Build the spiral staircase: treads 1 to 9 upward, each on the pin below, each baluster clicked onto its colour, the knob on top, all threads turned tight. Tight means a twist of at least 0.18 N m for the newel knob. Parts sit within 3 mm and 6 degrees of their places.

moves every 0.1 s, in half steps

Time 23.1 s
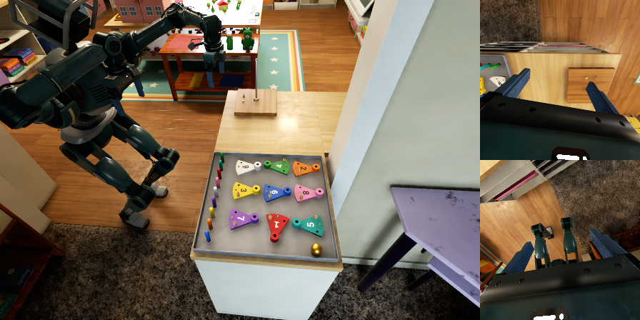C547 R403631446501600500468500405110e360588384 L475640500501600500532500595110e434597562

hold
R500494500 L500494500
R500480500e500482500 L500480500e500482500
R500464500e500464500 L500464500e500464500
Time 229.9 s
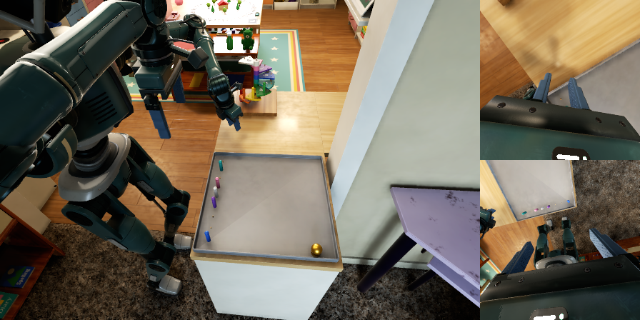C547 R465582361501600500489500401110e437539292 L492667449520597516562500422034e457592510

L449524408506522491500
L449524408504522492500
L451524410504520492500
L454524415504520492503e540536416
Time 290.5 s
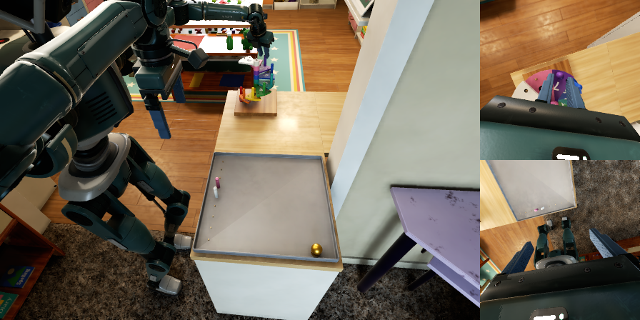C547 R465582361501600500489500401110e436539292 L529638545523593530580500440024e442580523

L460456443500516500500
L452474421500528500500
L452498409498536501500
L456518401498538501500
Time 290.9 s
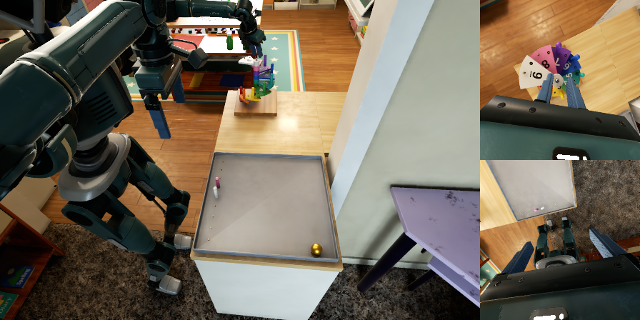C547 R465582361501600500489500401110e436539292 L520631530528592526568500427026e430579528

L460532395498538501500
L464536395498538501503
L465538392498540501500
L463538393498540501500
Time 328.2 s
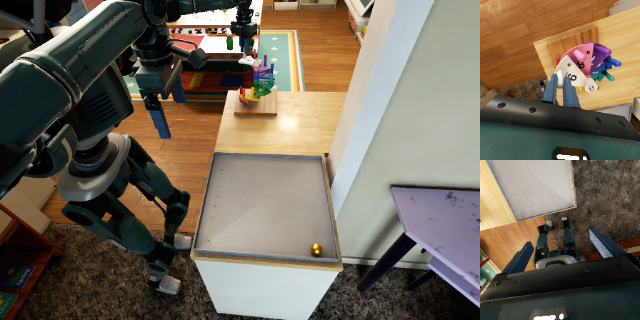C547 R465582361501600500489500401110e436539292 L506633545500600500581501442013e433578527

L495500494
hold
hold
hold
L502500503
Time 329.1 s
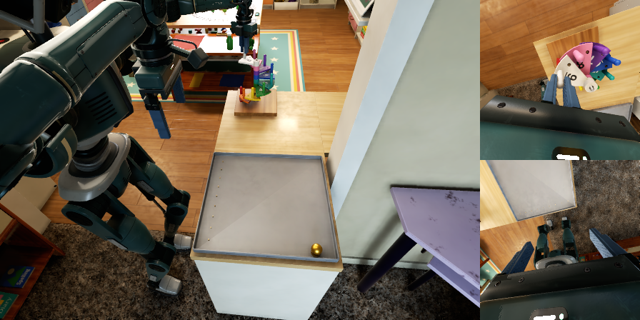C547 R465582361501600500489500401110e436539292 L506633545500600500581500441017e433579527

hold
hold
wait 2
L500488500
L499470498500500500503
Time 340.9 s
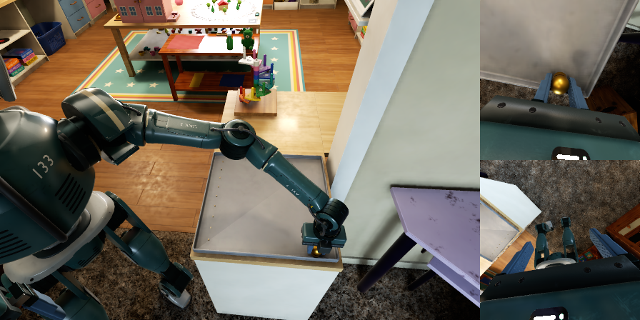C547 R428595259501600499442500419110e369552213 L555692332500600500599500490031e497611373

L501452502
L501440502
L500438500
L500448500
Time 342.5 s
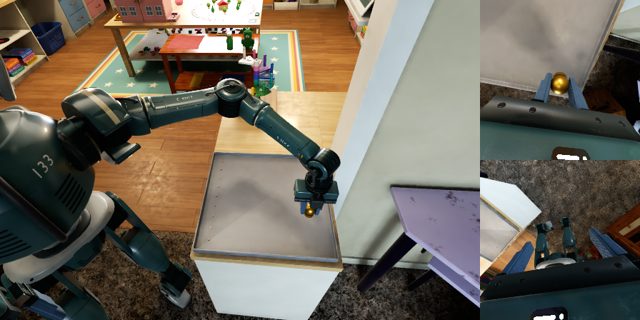C547 R428595259501600499442500419110e369552213 L549670356501600500599499490031e494598400

L475478608
L475478608
L475478608
L475476611
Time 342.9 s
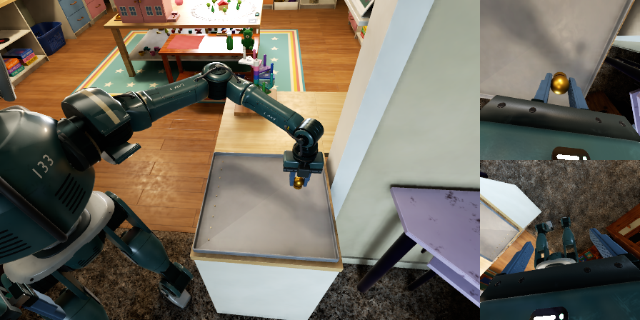C547 R428595259501600499442500419110e369552213 L544665379500600500599500490031e484595418

L477476609
L477478607
L475480608
L477478609
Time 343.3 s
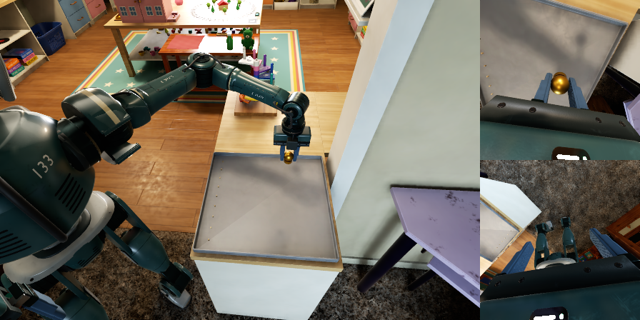C547 R428595259501600499442500419110e369552213 L539660403500600500599500490031e472593430

L477478609
L475478608
L475478608498500501500e455496531
L477478609e459500525
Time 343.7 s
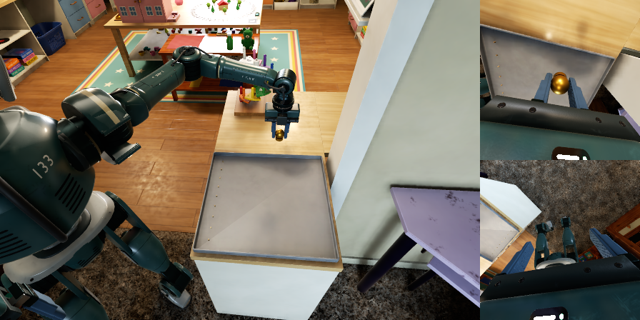C547 R428595259501600499442500419110e369552213 L534656426500600499599500490031e461591438

L478478608e463502520
L475478608
L477478609
L477476609
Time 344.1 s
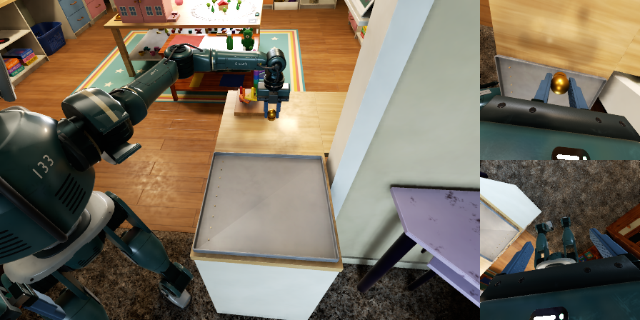C547 R428595259501600499442500419110e369552213 L529651450500600499599500490031e454591441

L478476608
L477478609
L479478605502500499500
L481478601
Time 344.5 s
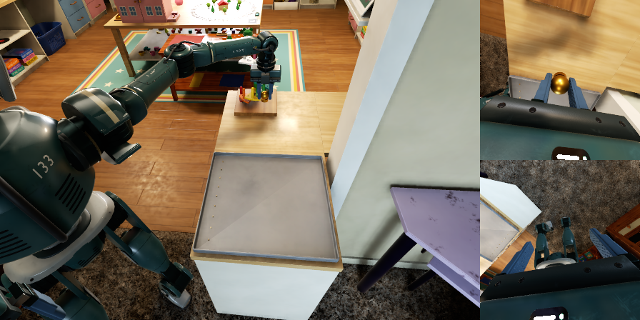C547 R428595259501600499442500419110e369552213 L523646473500600499599500490031e455590441

L483482588
L486486572
L493490550
L496494528
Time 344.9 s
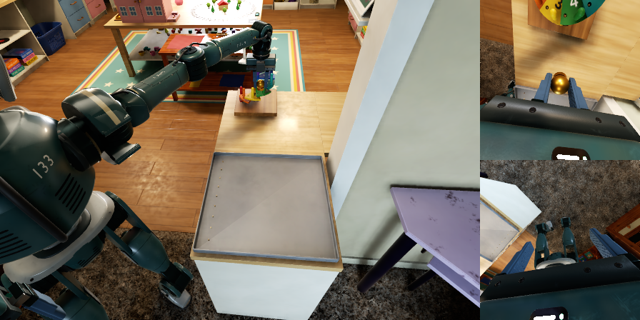C547 R428595259501600499442500419110e369552213 L520643486500600499599500490031e464590436

L498498511
hold
hold
hold
R500496500 L500496500
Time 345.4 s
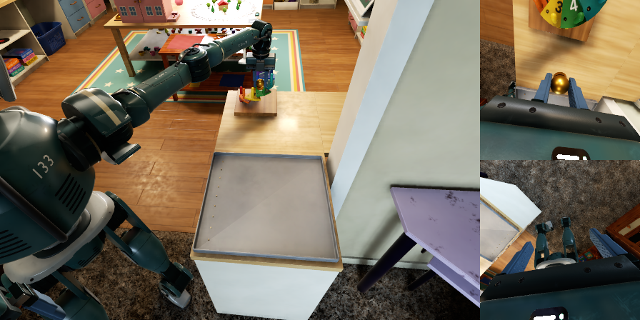C547 R428595259501600499442500419110e369552213 L520643487500600500599500490031e467591434

R500482500e500482500 L500482500e497484502
R500464500e500464500 L500464500e498466501
R500454500e500454500 L500454500e502456499
R500454500e500456500 L500454500e502456499
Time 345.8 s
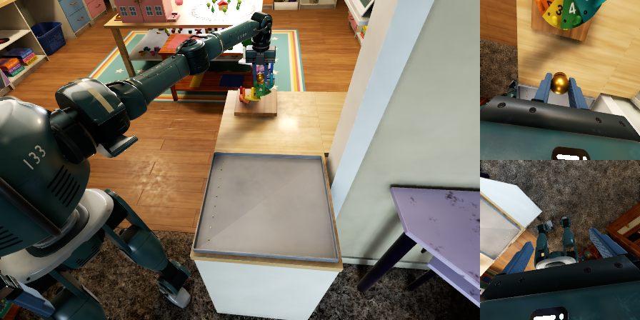C547 R428587259501600499442500419110e369545213 L520636487500600500599500490031e467585435

R500460500e500458500 L502458499e500458500
R500474500e499468498 L500472500e500466500
R500490500
hold
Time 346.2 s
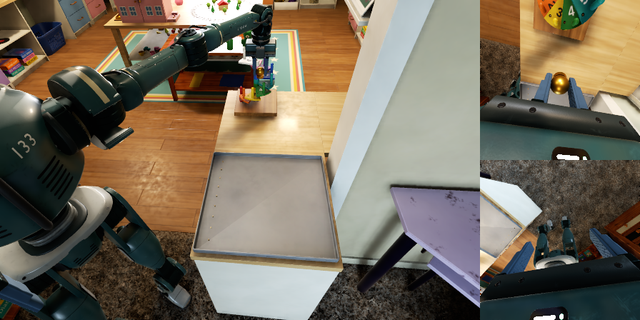C547 R428582259501600499442500419110e369539213 L520631487500600500599500490031e467578434

hold
hold
hold
B499501501
B498506507
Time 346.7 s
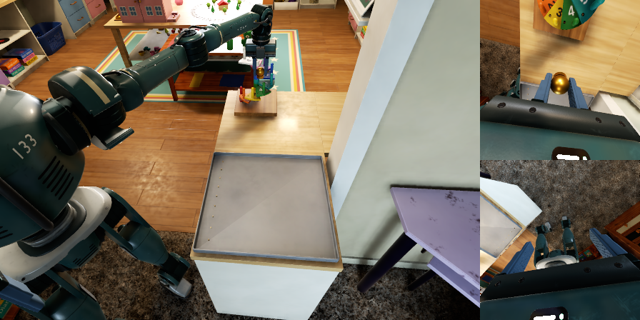C547 R429582259501600499442500419110e369539214 L520631487500600500599500490031e467578435

B495513515
B491520523
B488525530
B487529536
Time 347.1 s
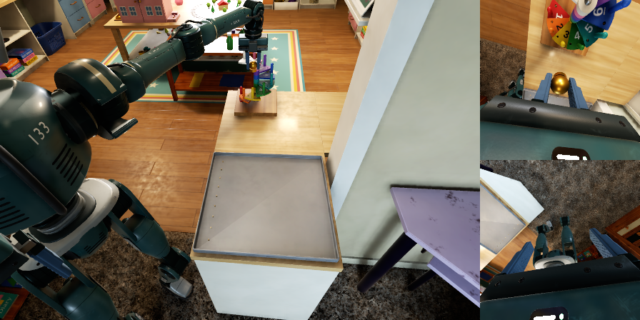C547 R435582271501600500447500415110e378539221 L512631504500600500600500496031e462578448

B486532540
B485534541
B485533539
B486530536
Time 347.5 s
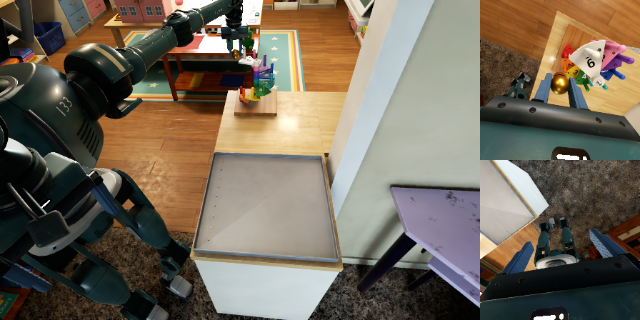C547 R445582293501600499457500410110e394539237 L493631534500600500600500508031e450578472

B488525531
B491520524
B494513516
B497506508
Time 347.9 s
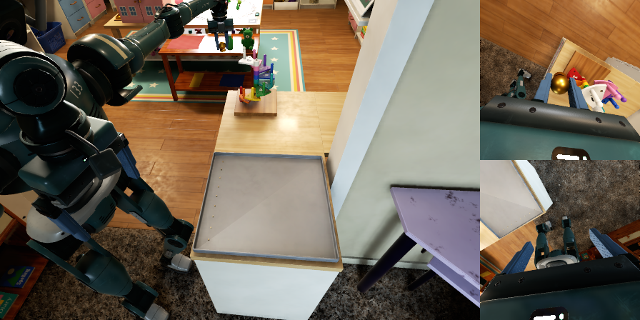C547 R449582308501600499464500407110e403539249 L479631552500600500599500516031e441578487

B499504505
B500508509
B499515516
B497522523
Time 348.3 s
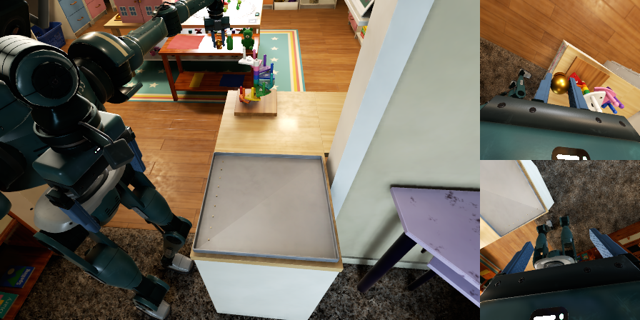C547 R451582313501600500467500406110e407539252 L475630557500600500598500518031e439578492

B495528529
B495532534
B495534536
B495534537
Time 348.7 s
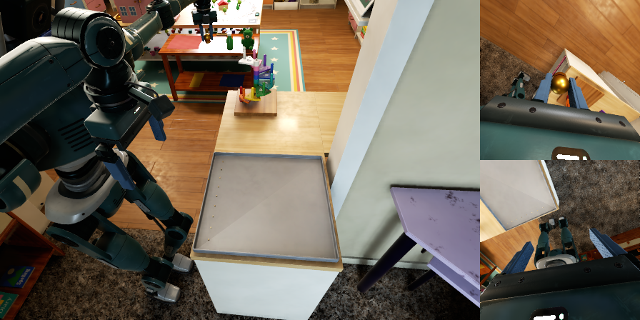C547 R459582333501600500476500403110e421539268 L458631579500600500596500528031e429578510

B494533536
B495531533
B496527529
B497522524
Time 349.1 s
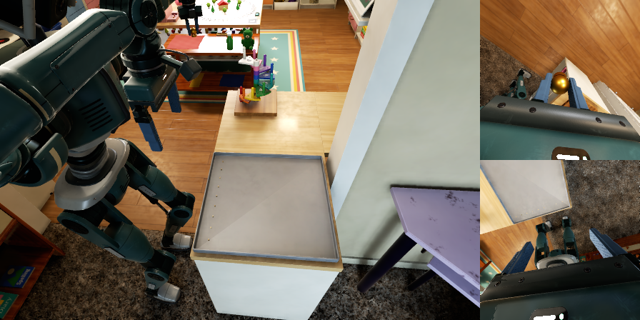C547 R464582354501600500486500401110e433539286 L439631599500600500593500537031e417578527

B497515517
B498508510
hold
hold
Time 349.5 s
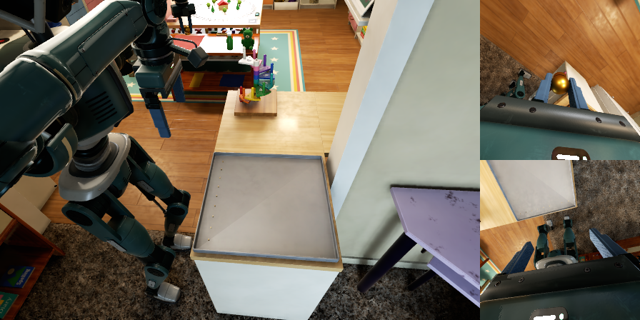C547 R465582361501600500489500401110e436539292 L432631605500600500591500540031e412578532

hold
hold
hold
L518496487
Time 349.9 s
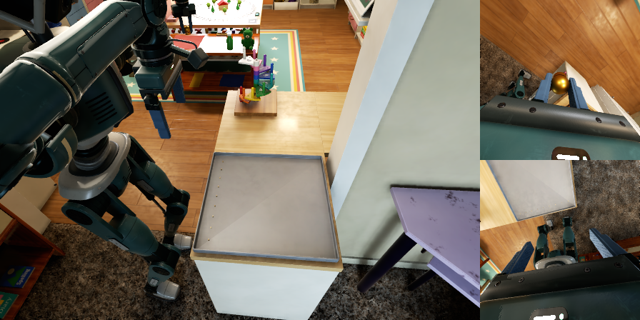C547 R465582361501600500489500401110e436539292 L432631604500600500592500540031e412578532

L539490469
L561486448
L576482434
L585480427
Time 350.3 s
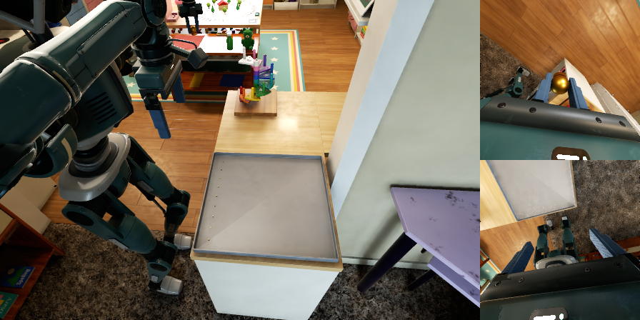C547 R465582361501600500489500401110e436539292 L444628595500600500591500540031e402577532

L588480427
L588480430
L588480430
L586482428
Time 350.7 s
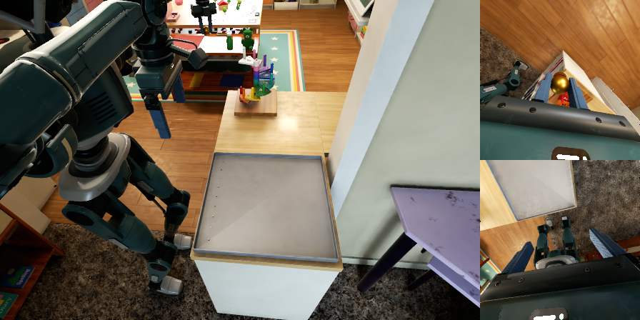C547 R465582361501600500489500401110e436539292 L463624580500600500591500540031e405577533

L586482428
L585482430
L584486428
L584490425500500500500
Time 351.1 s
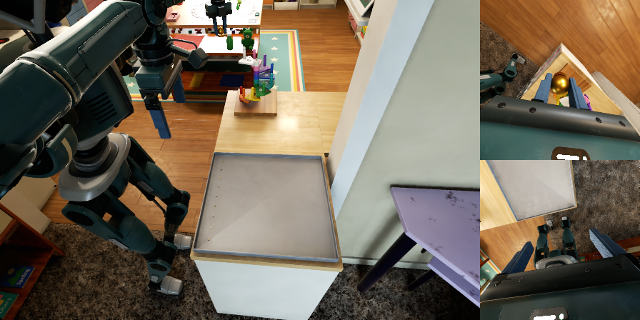C547 R465582361501600500489500401110e436539292 L481620564500600500591500540031e414578532

L583492424
L582494422
L580498423
Re500500500 L580500420e566500478
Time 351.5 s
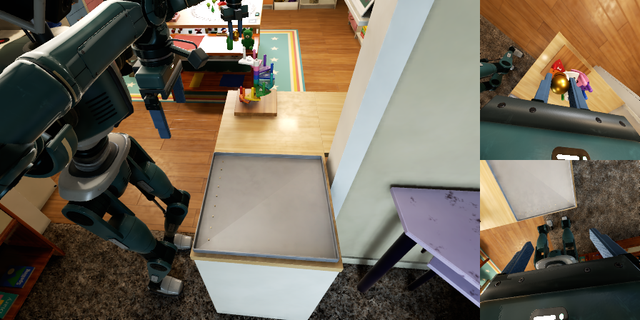C547 R465582361501600500489500401110e436539292 L499619548500600500591500540031e428580529

L580500420
L580498420
L576502424
L566512438
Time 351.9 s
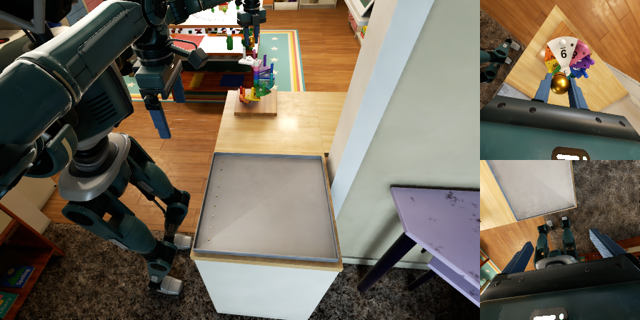C547 R465582361501600500489500401110e436539292 L516619531500600500591500540031e443580522

L549522459
L521536492
L499542518
L491530522
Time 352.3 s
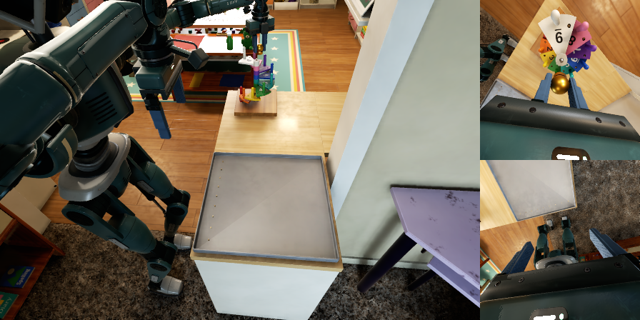C547 R465582361501600500489500401110e436539292 L522626527500600500591500540031e448582519

hold
hold
hold
hold
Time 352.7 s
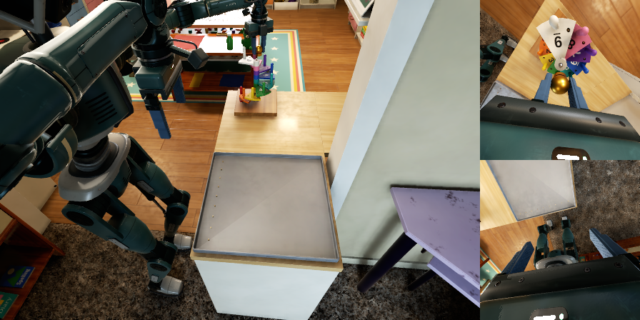C547 R465582361501600500489500401110e436539292 L521627528500600500591500540031e447582520

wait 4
L499500498
L500502497
hold
hold
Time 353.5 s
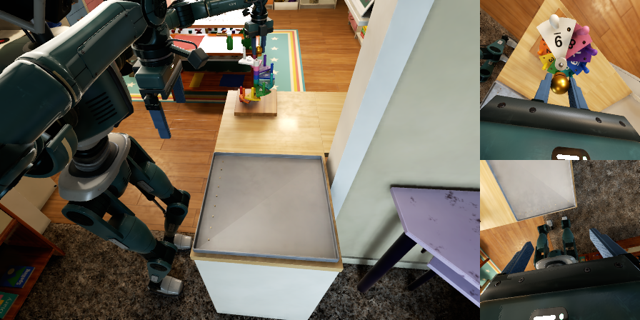C547 R465582361501600500489500401110e436539292 L521627528500600500591500540031e447582520

hold
L496506505
L494512512
L492520516
L490522517
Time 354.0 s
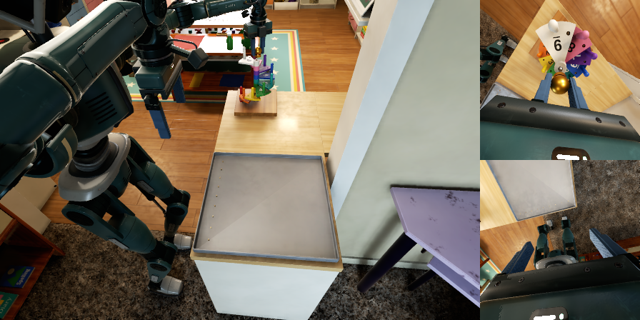C547 R465582361501600500489500401110e436539292 L520630530500600500591500540031e446583520

L492522513
L498518507
L500512500
L500508500
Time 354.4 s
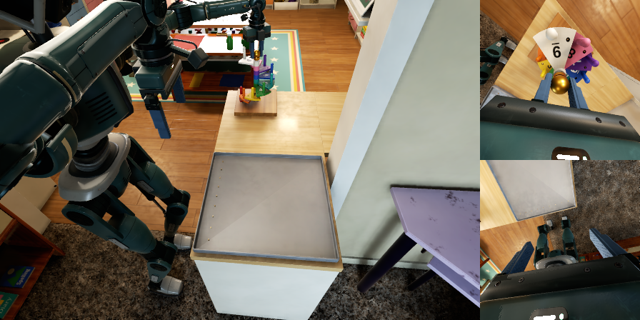C547 R465582361501600500489500401110e436539292 L519634532500600500591500540032e445584521

L500504500
hold
hold
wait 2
L503502500499544498500
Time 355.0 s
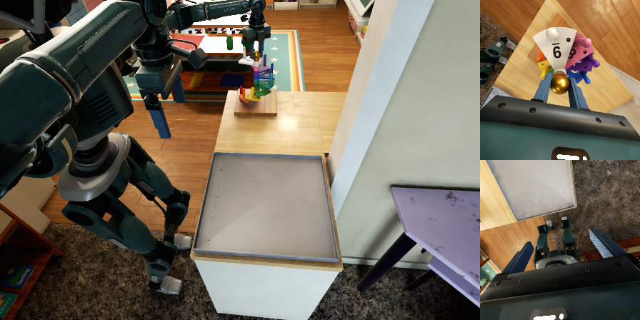C547 R465582361501600500489500401110e436539292 L519634532500600500591500540032e445584521

L503502500499588498500
L504502499500608500500
L504502499500610500500
L504502499499610498500
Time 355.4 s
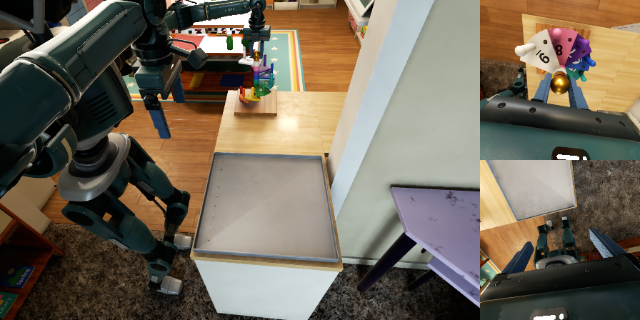C547 R465582361501600500489500401110e436539292 L519634532500600500596500471032e445584521

L504500499499608498500
L504500499499608498500
L503500498499610498500
L505500496499610498500
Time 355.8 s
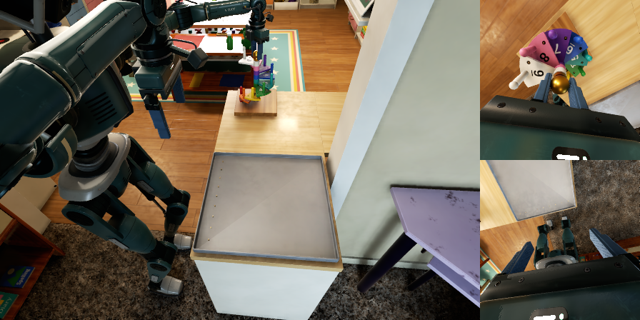C547 R465582361501600500489500401110e436539292 L520634532500600500545500411032e445584521

L505500496497610500500e502492499
L505500496497610500500
L505500496497610500500
L502500496497610500500
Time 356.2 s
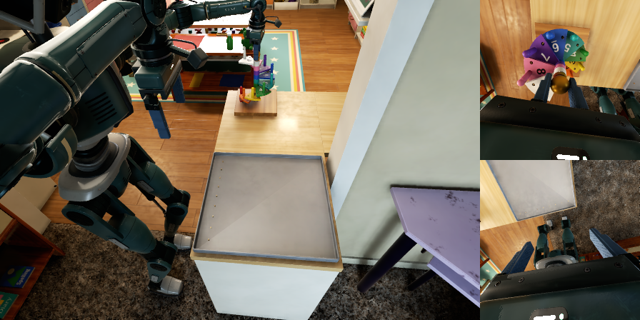C547 R465582361501600500489500401110e436539292 L520634532500600501467501405032e446583521

L502500496496610498500
L502500496497608500500
L502500496497608500500
L501500494498610501500
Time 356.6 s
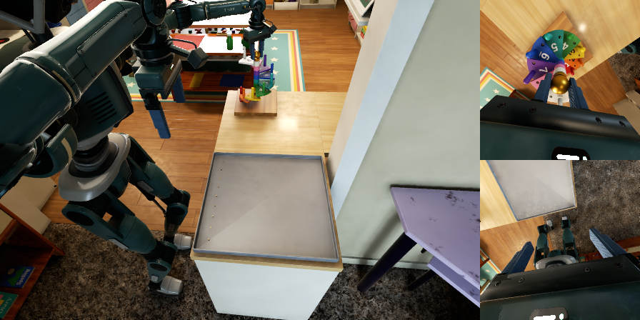C547 R465582361501600500489500401110e436539292 L520634531501600500410501457032e445583521

L499500496498610501500
L499500496498610501500
L500500497498610501500
L500500497498610501500
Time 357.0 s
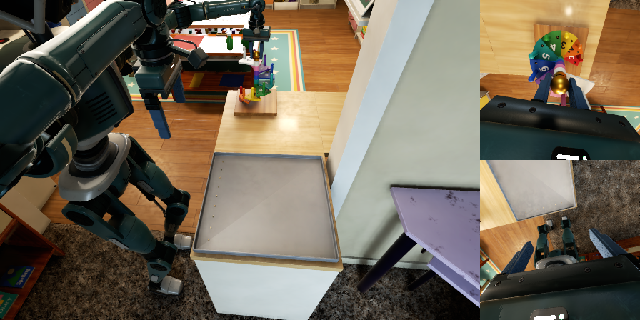C547 R465582361501600500489500401110e436539292 L519634531501600500407501536032e444584521

L500500497498610501500
L500500497498610501500
L500500497500602500500
L500500497500564500500
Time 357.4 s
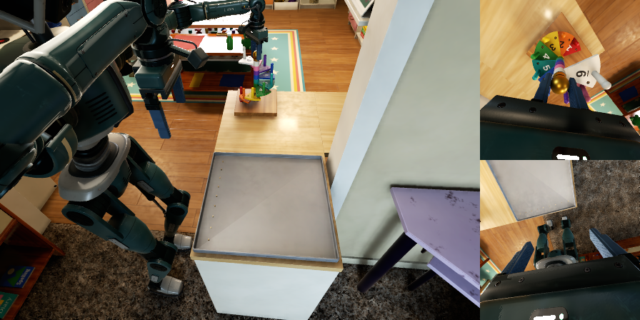C547 R465582361501600500489500401110e436539292 L519634532501600500459500591032e444584521

L500500497500526500500
hold
hold
L500500497500498500510
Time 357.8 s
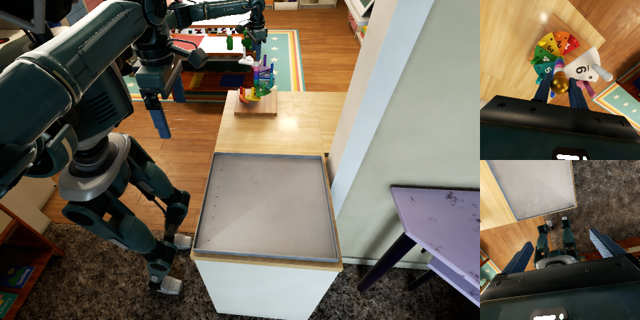C547 R465582361501600500489500401110e436539292 L519634532501600500470500595032e444584522

hold
hold
hold
L500500500500492500500
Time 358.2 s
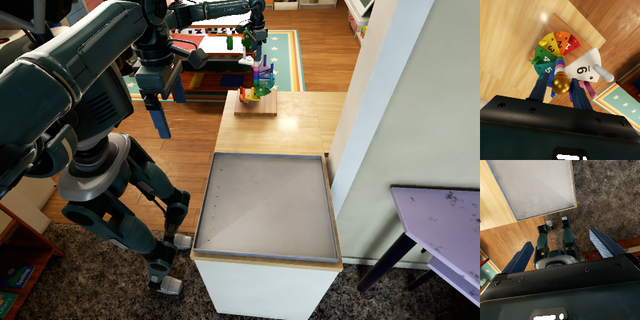C547 R465582361501600500489500401110e436539292 L519634531501600500469500595042e444584521

L500500500500456500500e498492501
L500500500500414500500
L500498500500394500500
L500500500500390500500
